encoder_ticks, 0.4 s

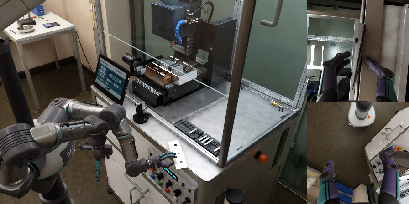R joints 158 18 46 113 -31 -67 -36, 261 -76 143, 0 0 -100, 0 100 0, 83, tips 0 -50 96, 8 49 97, -8 49 97. L joints 103 -11 16 84 35 83 -22, 493 122 3, 93 36 0, 0 0 -100, 26, tips 0 19 96, 8 -18 97, -8 -19 97. Torso joints 352. Camera 518 -706 849, -10 82 -56, 99 11 -2
3842,2252,2566,3329,1696,1291,1641,83,0,-50,96,8,49,97,-8,49,97,3215,1919,2234,3007,2445,2987,1803,26,0,19,96,8,-18,97,-8,-19,97,352

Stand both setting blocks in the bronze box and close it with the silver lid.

3842,2252,2566,3329,1696,1291,1641,83,0,-50,96,8,49,97,-8,49,97,3210,1921,2232,2995,2445,2979,1799,21,0,16,96,8,-14,97,-8,-15,97,352
